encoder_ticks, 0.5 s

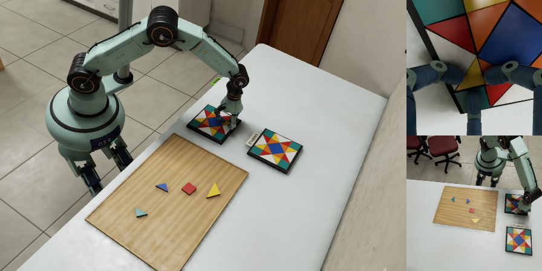R joints -46 38 86 -10 50 -95, 361 408 22, -2 -2 -100, -84 54 1, 26, tips 0 -21 133, 18 11 133, -18 10 133. Torso joints 175. Base. Camera 987 -475 1036, -45 53 -72, 70 71 8
1519,2482,3026,1936,2621,966,26,0,-21,133,18,11,133,-18,10,133,175,0,0,2048

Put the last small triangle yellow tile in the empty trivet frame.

1513,2411,3083,1937,2635,970,47,0,-31,132,27,16,132,-27,16,133,175,0,0,2048
